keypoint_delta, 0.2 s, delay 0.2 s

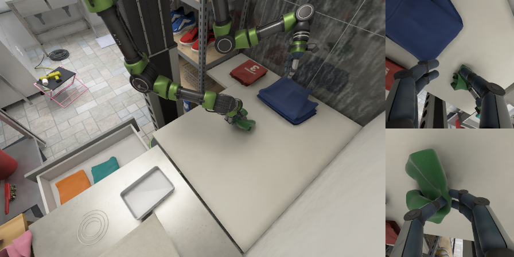R 201 775 591, 16 98 12, -78 20 -59, 0, tips 0 -12 143, 12 6 146, -12 5 145. L 456 577 722, 3 99 -16, -23 -15 -96, 40, tips 0 29 145, 12 -28 147, -12 -28 146. Base. Camera 1710, -2 82 57, 100 2 0

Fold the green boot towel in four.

R447529461542478530551484536t500521489i500483491m500483491 L500500500502501504499500496t500500500i500500500m500500500 B500500500
